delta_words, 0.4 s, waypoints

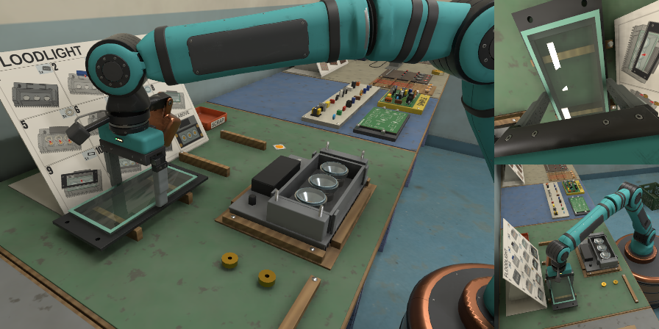R -188 343 539, 0 100 0, -85 0 52, 105. Camera 388, 2 47 88, 100 -4 0

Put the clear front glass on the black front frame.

R down 6 tipaway 0 close 10
